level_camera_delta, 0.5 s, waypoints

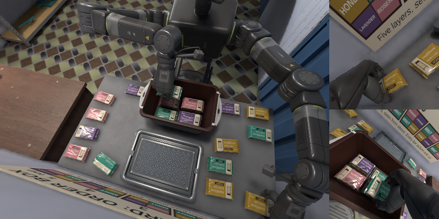R 1 533 338, 8 96 27, -25 28 -93, 34, tips 15 13 124, 14 81 125, 6 45 63, -10 43 56, -22 41 51. L 325 622 -89, 1 100 0, 33 0 94, 45, tips 15 -6 124, 15 -88 125, 7 -43 74, -10 -40 66, -21 -40 60. Base. Camera 666, -3 90 42, 100 4 0

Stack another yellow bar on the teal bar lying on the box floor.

R500578501500500500485t501527494i503473494m500499500r500500500l501500500 L500521500500500500501t500501500i500500500m500500500r500500500l500500500 B500500500
